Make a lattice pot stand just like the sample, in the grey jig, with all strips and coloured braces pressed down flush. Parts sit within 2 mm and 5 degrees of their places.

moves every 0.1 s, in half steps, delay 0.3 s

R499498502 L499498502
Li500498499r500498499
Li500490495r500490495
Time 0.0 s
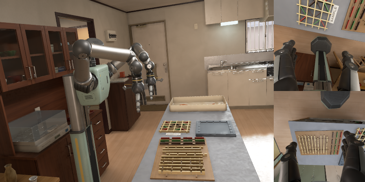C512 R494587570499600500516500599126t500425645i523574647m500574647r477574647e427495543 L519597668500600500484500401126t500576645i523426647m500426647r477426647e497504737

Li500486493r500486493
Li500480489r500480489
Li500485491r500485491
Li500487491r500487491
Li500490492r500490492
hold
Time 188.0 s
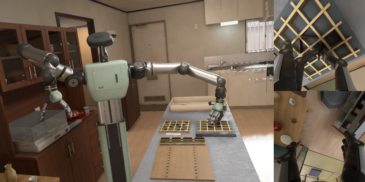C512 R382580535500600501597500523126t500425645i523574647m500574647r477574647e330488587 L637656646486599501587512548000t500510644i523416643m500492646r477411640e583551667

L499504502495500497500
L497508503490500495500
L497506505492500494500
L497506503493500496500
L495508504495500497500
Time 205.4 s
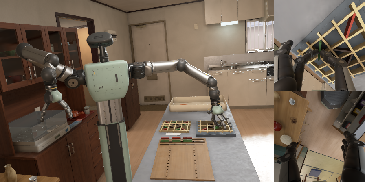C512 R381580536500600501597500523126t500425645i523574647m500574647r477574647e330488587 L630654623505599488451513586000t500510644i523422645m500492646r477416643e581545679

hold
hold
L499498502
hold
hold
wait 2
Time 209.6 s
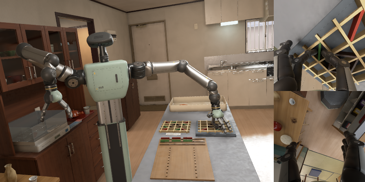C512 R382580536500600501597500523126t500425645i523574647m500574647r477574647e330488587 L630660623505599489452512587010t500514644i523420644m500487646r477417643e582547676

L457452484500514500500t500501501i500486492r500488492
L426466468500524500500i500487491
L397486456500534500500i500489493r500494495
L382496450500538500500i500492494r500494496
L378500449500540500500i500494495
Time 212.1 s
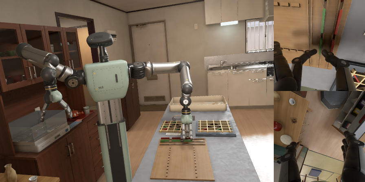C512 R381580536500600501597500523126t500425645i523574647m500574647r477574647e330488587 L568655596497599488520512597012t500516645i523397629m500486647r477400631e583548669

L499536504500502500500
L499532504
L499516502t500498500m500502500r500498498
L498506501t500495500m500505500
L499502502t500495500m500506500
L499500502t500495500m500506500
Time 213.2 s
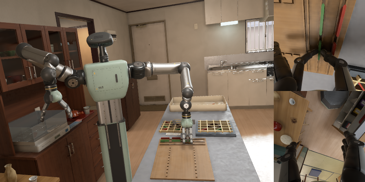C512 R381580536500600501597500523126t500425645i523574647m500574647r477574647e330488587 L568661597497599488521512597003t500511646i523397629m500490648r477400632e583550667

Lt500480489i500506505m500530481r500505504
L499498504i500506505r500503502
Li500507505r500502502
Lt500481490r500502501
hold
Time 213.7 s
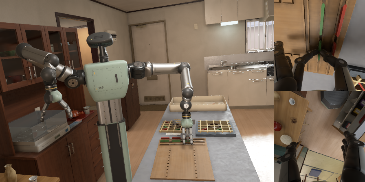C512 R381580536500600501597500523126t500425645i523574647m500574647r477574647e330488587 L568661597497599488521512597000t500509644i523404635m500492646r477408638e583550667

Li500504503
L499492502i500505503
L499480502
L504464507500502500500i500501500r500496498
L513450517498508501500i500501500
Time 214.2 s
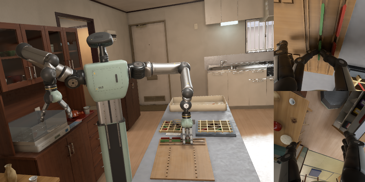C512 R381580536500600501597500523126t500425645i523574647m500574647r477574647e330488587 L568661597497599488521512597000t500509644i523411640m500492646r477415642e583550667

L531454539500520500500i500502501
L555470563500534500500i500504502
L572488580500542500500
L582496592499548498500i500503501r500501500
L580498593499550498500
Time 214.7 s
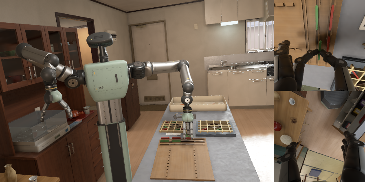C512 R381580536500600501597500523126t500425645i523574647m500574647r477574647e330488587 L573652603496599489532512594000t500509644i523416643m500492646r477412640e581544678

L578498591500548500500i500503501r500502501
L576498586500546500500i500503501r500505502e488484531
L567496576499542498500
L558498566499536498500r500505503
L546504555501528498500r500506503
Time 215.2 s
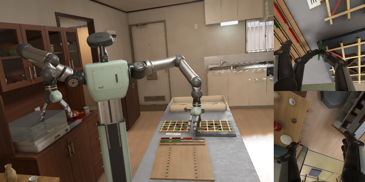C512 R382580536500600501597500523126t500425645i523574647m500574647r477574647e330488587 L595651627492599491569512571000t500509644i523421644m500492646r477413641e577536691

L530508537499520498500
L515512523500512500500r500502501
L505510511r500501500
hold
hold
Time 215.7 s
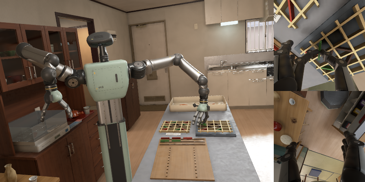C512 R382580536500600501597500523126t500425645i523574647m500574647r477574647e330488587 L608653642490599493586512549000t500509644i523422645m500492646r477422645e576535692

L498498501
hold
L499498502500502500500
hold
hold
hold
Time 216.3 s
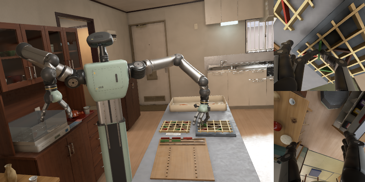C512 R381580536500600501597500523126t500425645i523574647m500574647r477574647e330488587 L609654642490599493587512548000t500509644i523422645m500492646r477422645e577535691

hold
hold
L496496499
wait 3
L498500501505500503500
L499502498512498507500
L499504496515498508500
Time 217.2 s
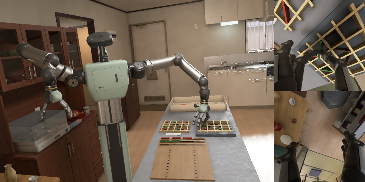C512 R382580536500600501597500523126t500425645i523574647m500574647r477574647e330488587 L609654642490599493587512548000t500509644i523422645m500492646r477422645e577535691

L497508497
L498508499
L498504501
L500500500
L498502501494500495500
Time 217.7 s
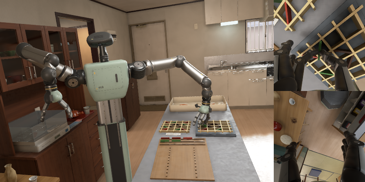C512 R382580535500600501597500523126t500425645i523574647m500574647r477574647e330488587 L609656641486599501586512550000t500509644i523422645m500492646r477422645e579539685

L497506503489500493500
L497508503490500495500
L497508503493500496500
L497508503
L497510503498500499500
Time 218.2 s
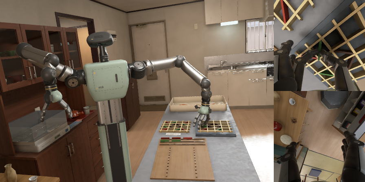C512 R382580536500600501597500523126t500425645i523574647m500574647r477574647e330488587 L609657641489599496586512549000t500509644i523422645m500492646r477422645e578537688

L498510501
L498508501
hold
hold
Lt500486493m500524486
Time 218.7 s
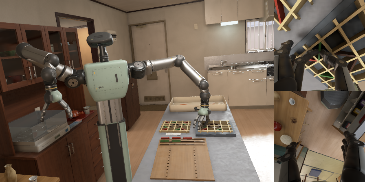C512 R382580536500600501597500523126t500425645i523574647m500574647r477574647e330488587 L609660641490599494587512549000t500509644i523422645m500492646r477422645e578538688

L498498501t500495498m500509496
Lt500501500m500500501
Lm500499500
Lt500501500
Lm500500499
Lt500503499m500498499
Lt500504499m500497499
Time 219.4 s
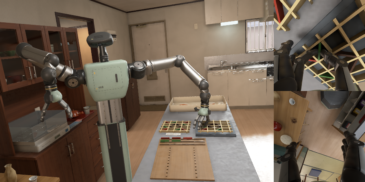C512 R382580536500600501597500523126t500425645i523574647m500574647r477574647e330488587 L609660641490599494587512549004t500512645i523422645m500490647r477422645e578538688

Lm500497500
Lt500501500m500498500
L497496503
L497484503
L496468499
L483456486500492500500t500500501i500489494m500499500r500488494
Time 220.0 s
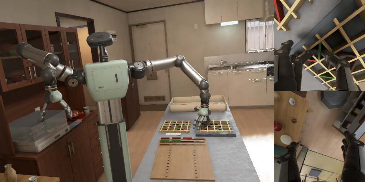C512 R381580536500600501597500523126t500425645i523574647m500574647r477574647e330488587 L609660641490599493587512549010t500514644i523422645m500487646r477422645e578537688

L465452473500480500500t500501501i500486492r500483491
L438468448500462500500i500482490r500484490e494502514
L418486429500450500500i500486491r500488492
L406496418500444500500i500489492r500495496
L404498416500442500500
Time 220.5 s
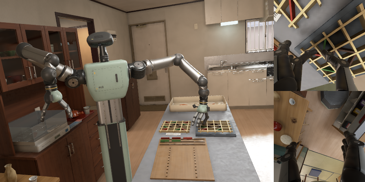C512 R382580536500600501597500523126t500425645i523574647m500574647r477574647e330488587 L604651637491599492581512558011t500515645i523412640m500486646r477409639e576535692

L410500423501444502500r500496497
L420500430499450502500i500496496r500496497
L433504443498460501500r500496496
L447510457500468500500i500496496r500496496
L470516476500480500500i500498498
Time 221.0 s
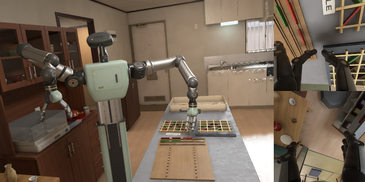C512 R381580536500600501597500523126t500425645i523574647m500574647r477574647e331488587 L579650615495599489541512590011t500515645i523401632m500486646r477402633e579540685

L484518488498490501500
L493512498
Li500495496
hold
hold
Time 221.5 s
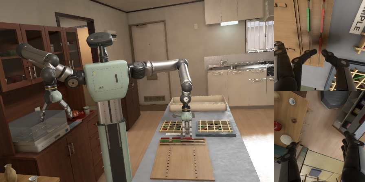C512 R381580536500600501597500523126t500425645i523574647m500574647r477574647e330489587 L570654606497599488521512597011t500515645i523402634m500486646r477401633e581544678

L498498501
Li500498498
hold
hold
L501518502i500498498
L502536501502500499500
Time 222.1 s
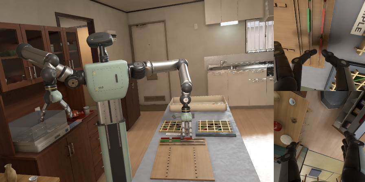C512 R381580536500600501597500523126t500425645i523574647m500574647r477574647e330489587 L570654606497599488521513597011t500515645i523399631m500486646r477401633e581544678

L501532502i500497497
L498518501t500499500i500498498m500501500
L499508502t500495500m500504500
hold
Lt500495500m500504500
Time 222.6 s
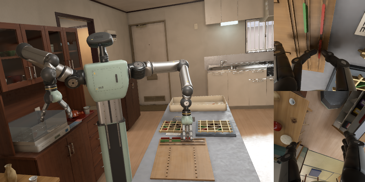C512 R382580536500600501597500523126t500425645i523574647m500574647r477574647e330489587 L570661606497599489521512597011t500515645i523400631m500486646r477401633e582546675

Lt500495500m500505500
L498500501t500499500m500501500
Lt500493496i500499499m500512494r500498498
Lt500486492i500502501m500523487r500501500
Lt500480489i500505504m500530482r500504503
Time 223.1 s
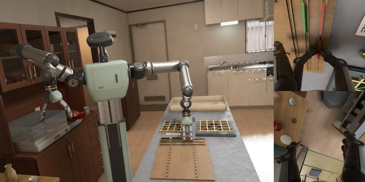C512 R381580536500600501597500523126t500425645i523574647m500574647r477574647e330489587 L570661606497599489521512597003t500510645i523400632m500490647r477401633e582546675

L499492502t500481490i500506505m500528483r500505504
L499478502i500505503m500528483r500504503
L502464508498502501500i500503502
L512452517500506500500i500502502r500502501
L529454539500516500500i500506503
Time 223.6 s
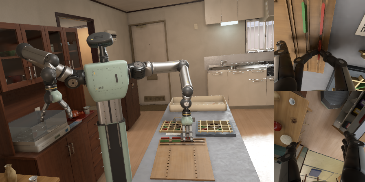C512 R381580536500600501597500523126t500425645i523574647m500574647r477574647e330489587 L570660606497599489521512597000t500509644i523408638m500491646r477409638e582546675

L550470568500528500500i500504502r500502501e482470564
L564486587500534500500i500501501r500504502
L573494597500538500500r500505503
L574498601500540500500
L574498599500540500500r500505502
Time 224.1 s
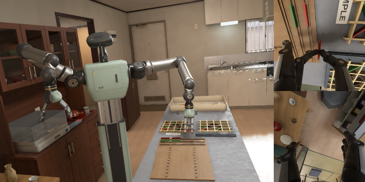C512 R381580536500600501597500523126t500425645i523574647m500574647r477574647e330489587 L581651620495599489539512591000t500509644i523417644m500491646r477412640e578538690

L571498596500540500500
L571498596500540500500e489484518
L568498592499538498500r500504502
L561498584499534498500
L552498570501528498500
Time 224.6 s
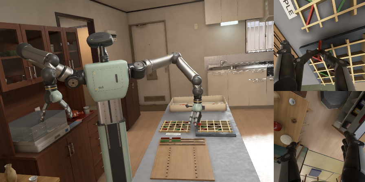C512 R381580536500600501597500523126t500425645i523574647m500574647r477574647e331488587 L601651647491599491571512570000t500509644i523413641m500491646r477419643e573530699

L540502555501522498500
L529506539500516500500
L515510523500510500500
L505510511
hold
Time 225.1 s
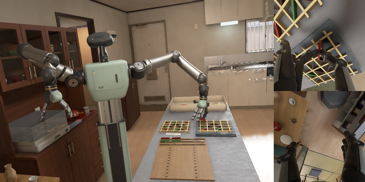C512 R382580536500600501597500523126t500425645i523574647m500574647r477574647e331488587 L615652664490599493586512550000t500509644i523413641m500491646r477422645e573529697

hold
L496498501
hold
hold
hold
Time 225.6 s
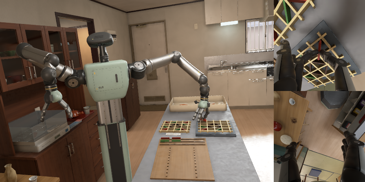C512 R381580536500600501597500523126t500425645i523574647m500574647r477574647e331488587 L616654665490599494587512549000t500509644i523413641m500491646r477422645e573530697

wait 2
L501500502503502503500
L502504501512502507500
L502508499514500506500
L499510498507500504500
L498508501
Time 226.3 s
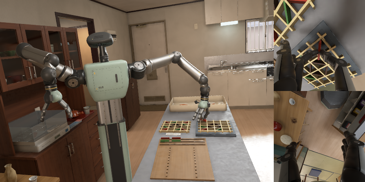C512 R381580536500600501597500523126t500425645i523574647m500574647r477574647e331488587 L616654666487599498587512548000t500509644i523413641m500491646r477422645e575531694

L498502501
L498500499
L498502501494500495500
L497506503490500495500
L497508503490500495500
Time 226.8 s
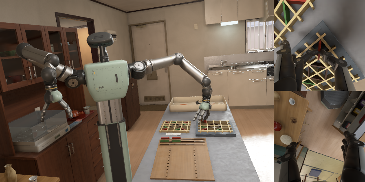C512 R381580536500600501597500523126t500425645i523574647m500574647r477574647e330488587 L617656665486599501587512549000t500509644i523413641m500491646r477422645e577533691

L495508506493500496500
L497508503495500497500
L499510502
L498510501
L498508501
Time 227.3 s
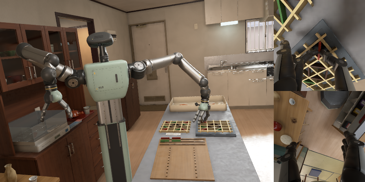C512 R382580536500600501597500523126t500425645i523574647m500574647r477574647e331488587 L616659665489599494587512548000t500509644i523413641m500491646r477422645e575532694

hold
hold
Lt500485492m500525486
L499498502t500493497i500499500m500511495
Lt500501500m500500501r500501500
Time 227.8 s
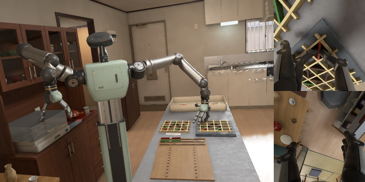C512 R381580536500600501597500523126t500425645i523574647m500574647r477574647e331488587 L616661665489599494587512548000t500509644i523413641m500491646r477422645e576533693

Lm500499500r500499500
Lt500501500r500500501
Lt500501500m500500499r500500501
Lt500502500m500499499r500501500
Lt500503499m500499499r500502500
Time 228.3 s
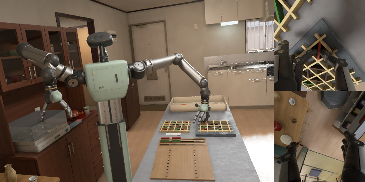C512 R382580536500600501597500523126t500425645i523574647m500574647r477574647e331488587 L617661665489599494587512548004t500510644i523413641m500489646r477420645e576533693

Lt500503500
hold
hold
L498498501
hold
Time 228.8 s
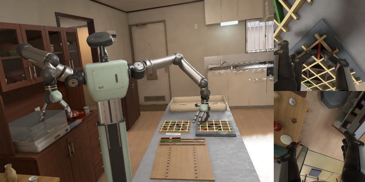C512 R381580536500600501597500523126t500425645i523574647m500574647r477574647e331488587 L616661665489599494587512548006t500512643i523412641m500488645r477421645e576533693

Lt500502500
hold
Lt500502501
Lt500502501
hold
Lr500500501
L499492502r500500501
L498478501r500501500
L490464495500498500500r500499499
L476452484500492500500i500493495m500499501r500490494
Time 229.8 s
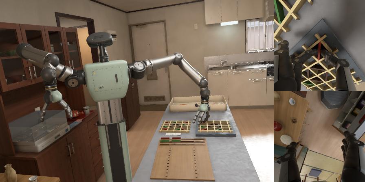C512 R382580536500600501597500523126t500425645i523574647m500574647r477574647e331488587 L616660665490599494587512548008t500513644i523412641m500488645r477421645e576533693

L455458461500484500500i500489492r500484491e482484531
L430476435500476500500t500501501i500489492r500484490
L414492417500470500500i500491493m500499501r500487491
L407498413500468500500i500495495r500489492
L407500413500466500500t500501500i500497497
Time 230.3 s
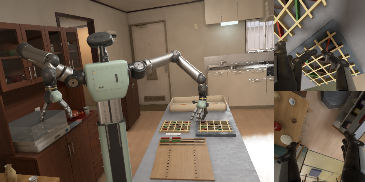C512 R381580536500600501597500523126t500425645i523574647m500574647r477574647e330488587 L607651657491599493581512557010t500514644i523403634m500487646r477409638e572528699

L406500411498466501500i500498498
L405500414499466502500r500498498
L405498414501466502500i500497498
L406498411500466500500i500496496
L406500411498466501500i500497497
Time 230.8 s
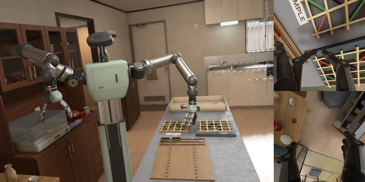C512 R382580536500600501597500523126t500425645i523574647m500574647r477574647e331488587 L582651633493599490559512580012t500516645i523401632m500486647r477398630e574532696

L411500418498468501500
L417498425500472500500
L431502437500476500500
L445508450498480501500
L462514465498486501500
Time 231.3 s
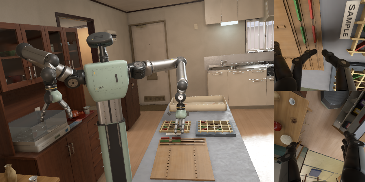C512 R381580536500600501597500523126t500425645i523574647m500574647r477574647e331488587 L558651609496599489532512594012t500516645i523397629m500486647r477398629e581543679

L480518483500492500500
L490514495
hold
L499500502
hold
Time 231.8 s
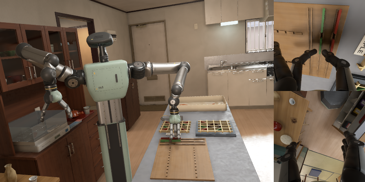C512 R381580536500600501597500523126t500425645i523574647m500574647r477574647e330488587 L549655601497599488521512597012t500516645i523397629m500486647r477397629e583550668

hold
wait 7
L501518502
L501536504
L499532504
L499518502500500500500t500498500m500503500
